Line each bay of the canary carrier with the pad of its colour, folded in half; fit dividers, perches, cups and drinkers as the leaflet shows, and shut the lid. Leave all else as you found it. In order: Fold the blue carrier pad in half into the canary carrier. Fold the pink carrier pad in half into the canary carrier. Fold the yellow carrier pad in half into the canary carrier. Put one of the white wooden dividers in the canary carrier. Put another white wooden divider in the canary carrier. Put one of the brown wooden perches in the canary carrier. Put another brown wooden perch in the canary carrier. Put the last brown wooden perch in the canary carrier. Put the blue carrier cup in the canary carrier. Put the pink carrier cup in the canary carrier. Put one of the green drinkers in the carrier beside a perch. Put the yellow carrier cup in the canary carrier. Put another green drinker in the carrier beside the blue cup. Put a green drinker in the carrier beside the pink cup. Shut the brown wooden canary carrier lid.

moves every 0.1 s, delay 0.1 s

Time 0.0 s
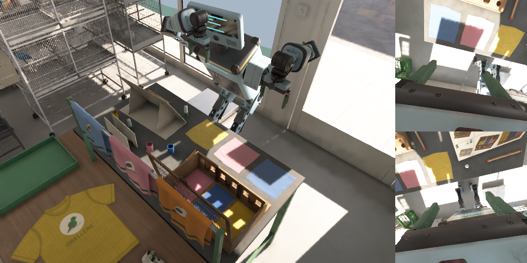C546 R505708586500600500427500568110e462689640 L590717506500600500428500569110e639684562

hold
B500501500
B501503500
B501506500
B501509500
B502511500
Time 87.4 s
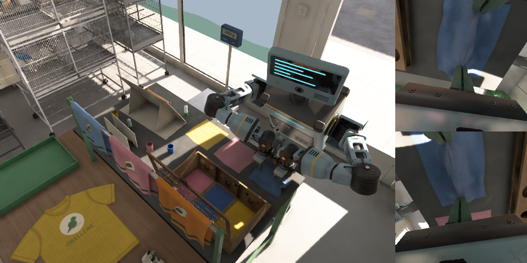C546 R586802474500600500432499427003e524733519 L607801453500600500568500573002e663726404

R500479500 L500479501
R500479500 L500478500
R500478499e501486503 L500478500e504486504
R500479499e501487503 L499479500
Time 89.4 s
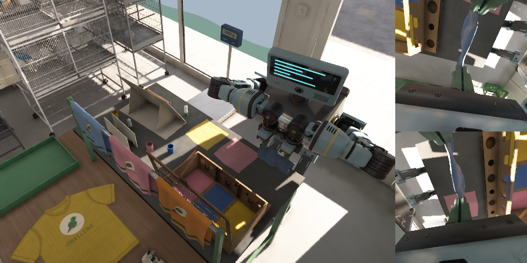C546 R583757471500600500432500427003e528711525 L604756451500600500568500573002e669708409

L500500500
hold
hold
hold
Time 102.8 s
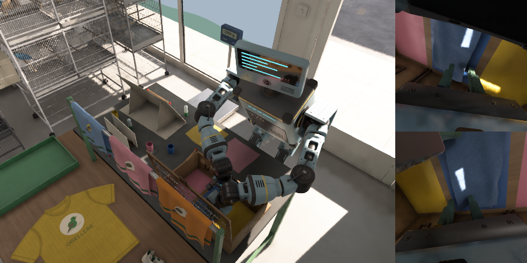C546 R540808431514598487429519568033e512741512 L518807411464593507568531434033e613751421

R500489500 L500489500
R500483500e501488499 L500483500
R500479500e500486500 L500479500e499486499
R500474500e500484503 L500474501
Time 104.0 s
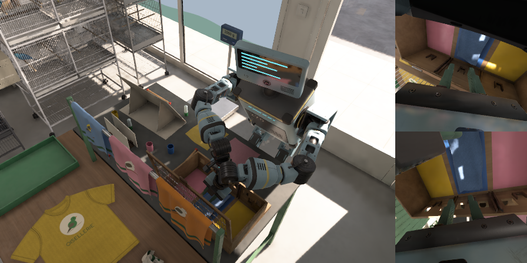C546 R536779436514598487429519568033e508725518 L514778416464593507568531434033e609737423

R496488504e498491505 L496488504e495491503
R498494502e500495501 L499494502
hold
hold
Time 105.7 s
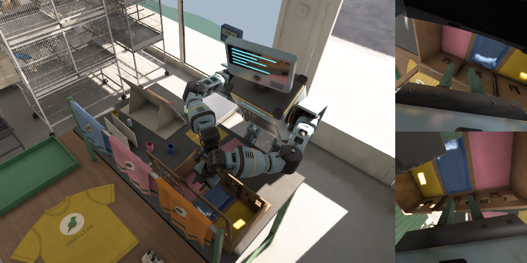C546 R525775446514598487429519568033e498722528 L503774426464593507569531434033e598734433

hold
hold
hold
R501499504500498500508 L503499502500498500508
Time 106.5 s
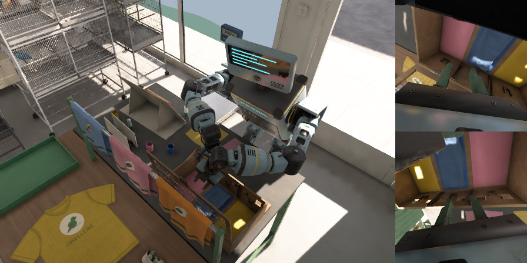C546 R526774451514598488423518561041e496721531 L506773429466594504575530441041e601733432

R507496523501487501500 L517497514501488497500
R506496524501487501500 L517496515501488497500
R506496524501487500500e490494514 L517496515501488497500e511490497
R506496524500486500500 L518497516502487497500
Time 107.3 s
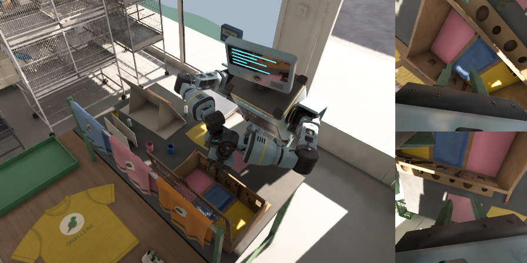C546 R531771472515599495405515526041e486718542 L522770442472596495593526474041e611727428

R504499522501486501500 L518499517502487497500e508493499
R504501520500487502500 L518501517502487497500e506492500
R503503519500487502500 L518503517503488497500e506496499
R503504519501487502500 L519505516503488497500e505498499
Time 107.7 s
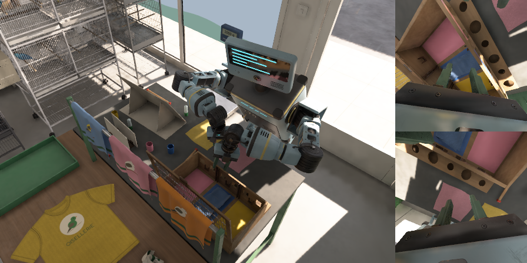C546 R533770481513599498401513506041e483717546 L530770450477597493597522494041e614724428

R503505518501487502500 L518505516502487497500e506496499
R503505518500486502500 L519505517502487497500
R503505518500486502500 L518504518503487497500
R503505517500487502500 L518505518503487497500
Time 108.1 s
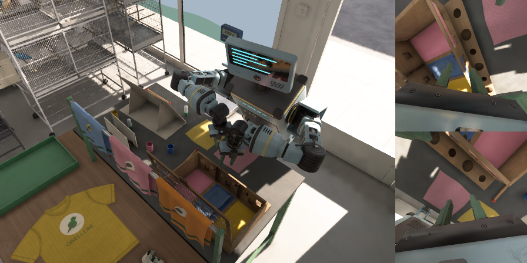C546 R534772489510600501402510485041e481718549 L538772457483598493597518513041e617723428

R503505516500487501500e496498508 L518505519503487497500
R503505516500487502500e497497507 L518505519502487497500
R503504516499487502500e497501505 L518505520502487497500
R503504515499487502500 L518504521503487497500
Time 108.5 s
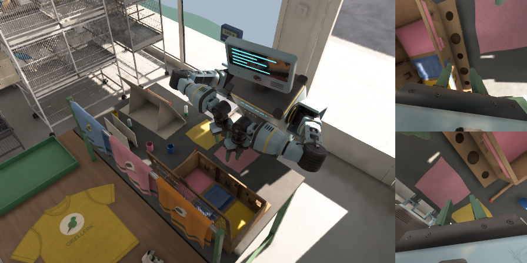C546 R535775496507600502406507466041e479718552 L546774466488599494593513534041e618722428

R503505514499487502500 L518505521503487497500
R504506514499487502500 L517506521503488497500e498496502
R504507514499488502500 L517507521502488497500e497494503
R506511515500490502500 L517511522502489497500
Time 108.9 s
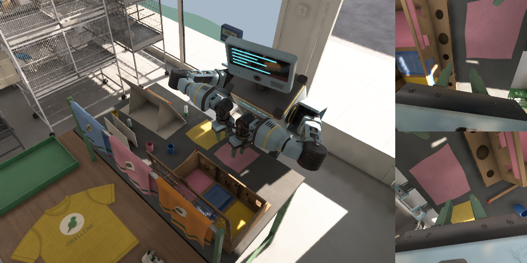C546 R536777503503600501415503448041e478719554 L554776475493600496585508551041e617721428

R508515516500491501500 L516515523502491498500
R509518516499492501500 L516518522502492498500
R509519517499493501500 L516519522502493498500
R509518516500493501500 L515518521502493498500
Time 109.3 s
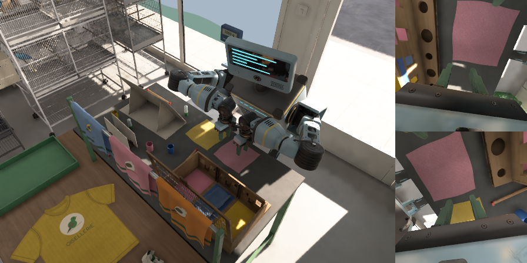C546 R539783509501600501422502438041e477721554 L560782483497600497578504562041e615721429

R508516513500494501500e500503497 L513516518501494499500
R506513510499495500500 L510513514501496499500
R505509508499497500500 L507509510501497499500
L504505506
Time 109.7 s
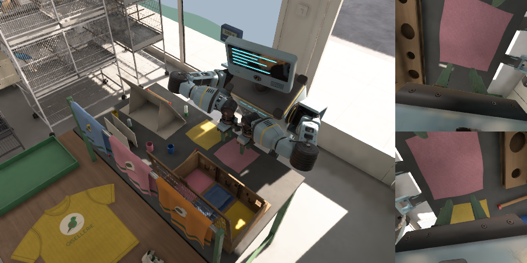C546 R543790515500600500428500431041e476724554 L566790492499600499572501569041e611724429

hold
hold
R500500500
R500501500 L499501500
R501506501500499500500 L500506500e499499501
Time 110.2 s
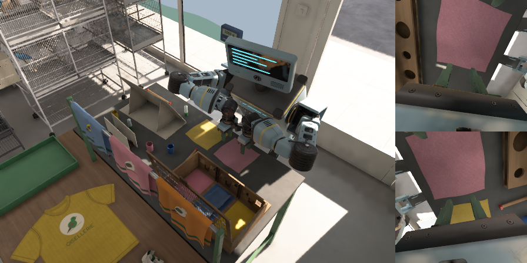C546 R543791516500600500428500430041e476724553 L567790493499600500572501570041e610724430

R502512502 L502513501
R503519503 L503519502500499500500
R503523504501499500500 L504523503
R503525504 L504526503500499499500
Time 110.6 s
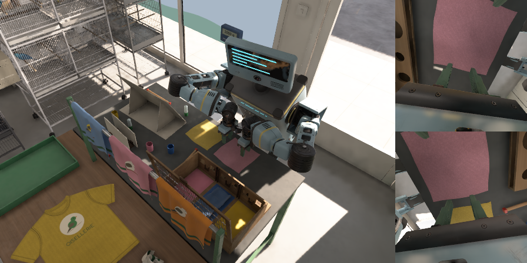C546 R544797517500600500429500430041e476727552 L568797494500600500571500571041e609726430

R503524503500499500500 L503525503
R502519502 L502519502500499500500
R501514502e500506498 L502514501
R500511501e501504498 L500512500
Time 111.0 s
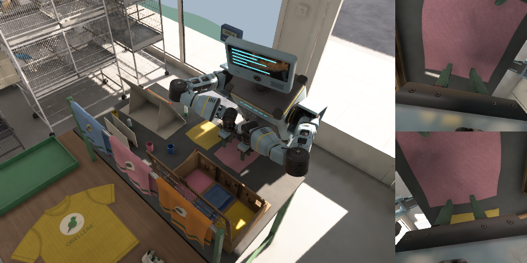C546 R545807518500600500430500429041e476734549 L569807495500600500570500571041e606733429

R500511500e499505499 L500511500
R500510500 L500509500
R500507500 L500507500
R500505500 L500506500
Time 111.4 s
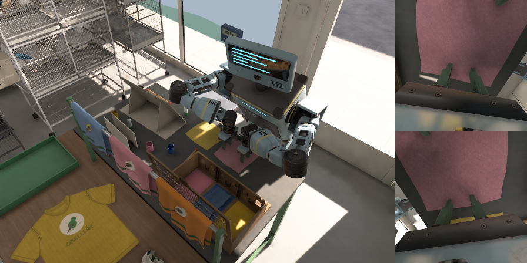C546 R545811518500600500430500429041e477736548 L569811495500600500570500571041e605736429

R500504500 L500504500
R500503500 L500503500
R500503500 L500503500
L500504500
R500503500500500500490 L500504500500500500490
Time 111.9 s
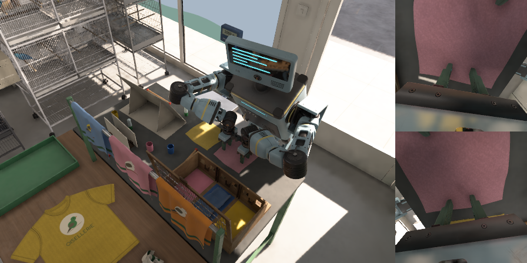C546 R545812518500600500430500429041e477737548 L569812495500600500570500571041e605737429

R500503500500500500490 L500504500500500500490
R500503500500500500490 L500504500500500500490
R499503499500500500490 L500504499500500500490
R499503499500500500490 L499504499500500500490
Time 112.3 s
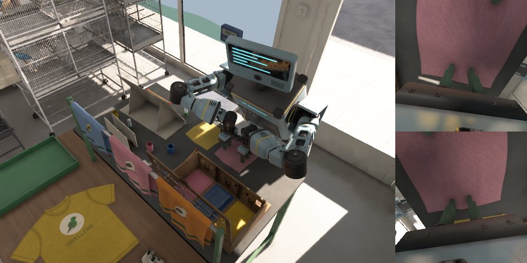C546 R546812519500600500430500429023e477737548 L569812495500600500570500571032e605737429

R499503500500500500490 L499504499500500500490
R499503500500500500491 L500504500500500500490
R499503500500500500493 L500504500500500500491
R499503500500500500495 L500504499500500500493
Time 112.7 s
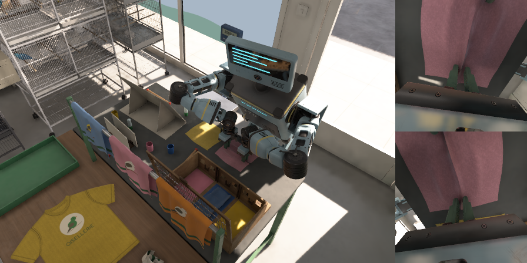C546 R546812518500600500430500429006e477737548 L569812495500600501570500571009e605737429

hold
hold
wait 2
R499503500500500500490
hold
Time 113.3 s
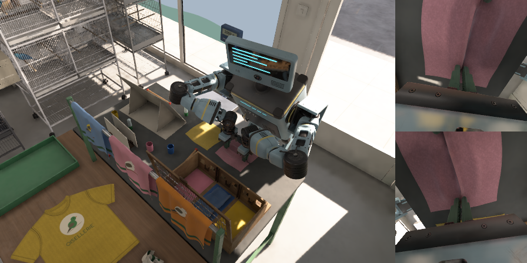C546 R546812518500600500430500429003e477737548 L569812495500600501570500571008e605737429

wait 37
R499499499 L499500499500501500500
R499495498500501500500 L498495500500503500500
R500489499500502500500 L498489500499502500495
R500483500 L499483500
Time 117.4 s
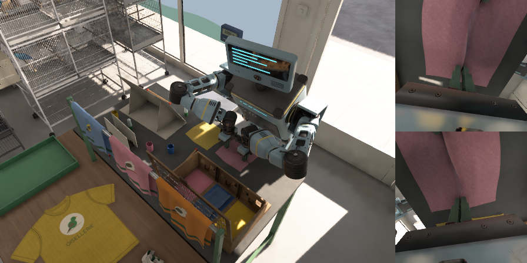C546 R545811518500600500429500429002e477737548 L569811495500600501572499570006e605737429

R499480499 L500480499500500500500
R499479498 L499478498
R498478497 L498478498e506483500
R497478497 L497479497
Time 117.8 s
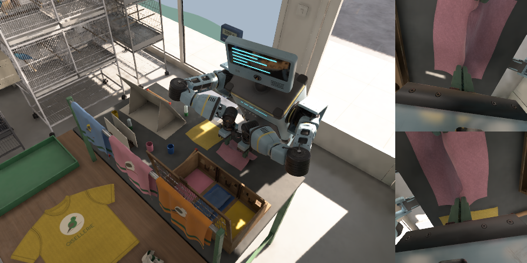C546 R545803518500600500429500430002e477732550 L568803495500600500572500569002e607731429

R496479497e499485507 L496479497
R496479496e499485507 L496479496
R496479495e500487506 L496479495
R495480494 L495479495
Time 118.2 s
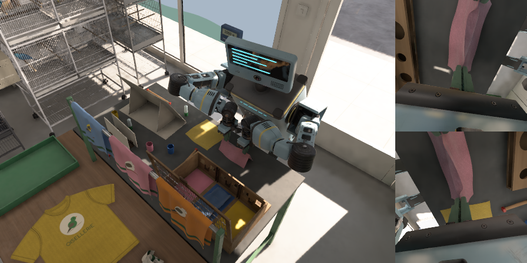C546 R544793516500600500429500430002e476726552 L567794493500600500572500570002e609725430

R495479495 L495479495
R495479495 L494479495500501500500
R495480495500501500500 L494479494500502500500
R495480495500502500500 L493480493500502500500
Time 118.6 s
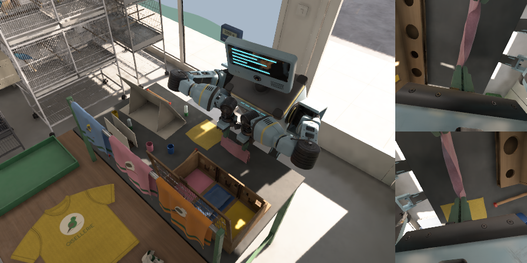C546 R541784514500600500429500430002e476721555 L565784491500600500572500569002e612721430

R494480494500503500500 L493480492500502500500
R494481494501503500500 L492481492499502500500e504489502
R494480494501503499500 L492480492499503501500
R495480494500503500500 L492481493500503501500
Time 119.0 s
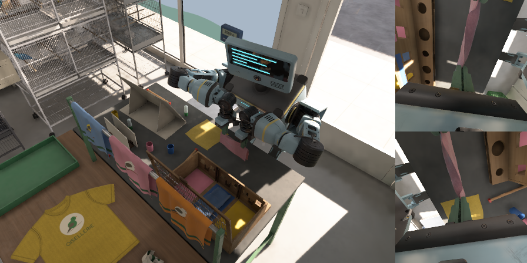C546 R539775511500600501426501433002e477717557 L561775487500600500574501567002e614717431

R495481494500503500500e502490504 L492480492500503501500
R495480494500503500500e503489504 L492480492499503500500
R494480495500503500500e503490504 L492481492499503500500
R494481495500502500500e503491503 L492481493500503500500
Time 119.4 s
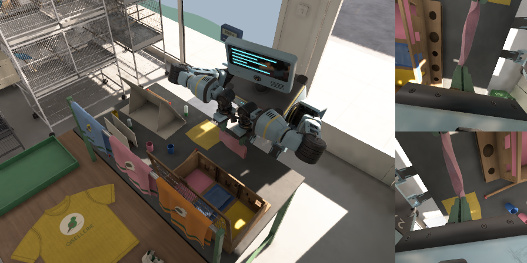C546 R537766509501600501423501436002e478713559 L558766484499600499578502563002e615714431

R495483495500502500500 L493482493500503501500
R496484495500503500500 L493484493
R497487496 L495487495499502500500
R498492497500501500500 L496491497
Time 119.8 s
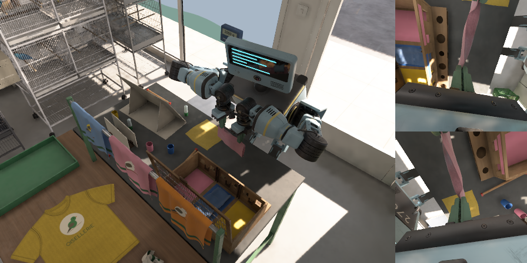C546 R535759507501600501421501439002e479710560 L555759481498600499580502560002e615712432

R499496498
hold
R500500500 L500500500
hold
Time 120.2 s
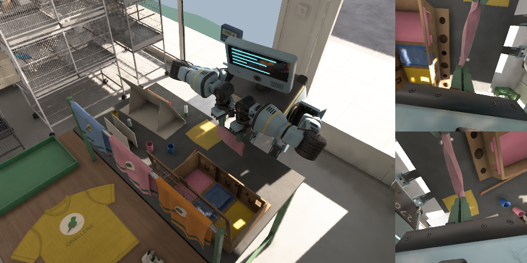C546 R534756505501600501420502440002e479709560 L554756480498600498581503559002e614711433

hold
hold
R499500500500501500500 L500500499
R498500499500502500500 L496500496499502502500
R496500497499504501500 L492500492498504503500
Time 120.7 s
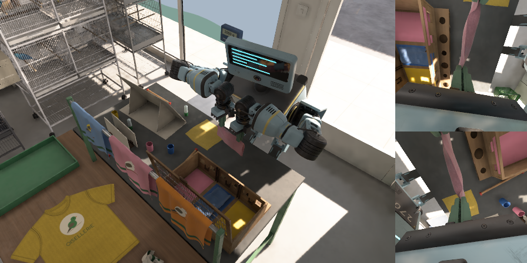C546 R534756506501600501420501440002e479709560 L554756480498600498581503559002e614711433

R494500494499507501500 L487500488498507503500e500501499
R492500492500511501500 L482501485498511504500
R491500490500513500500 L479501483497513504500
R491500488500514500500 L477500482497514504500
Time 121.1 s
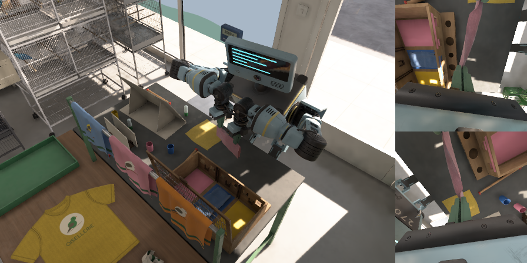C546 R531756503500600500414500449002e479709560 L548756475493600496586508550002e614712432

R491500488500515500500 L476500482497514505500
R491500487500515500500 L475500481497514505500
R491500487500514500500e504496497 L475500482498514504500e495505500
R492500487500514500500 L475500483498515504500e494504501
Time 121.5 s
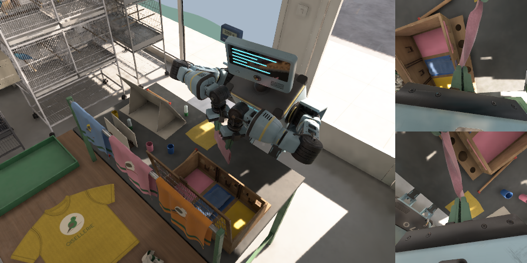C546 R528756498500600500405500469002e480708559 L537756467485599494594516530002e611716432

R492500486500515500500 L476500484498515505500
R492500486500515500500 L475500484498514505500
R491501486500514500500 L475500484498514505500
R491501486500514500500 L475501486498514505500
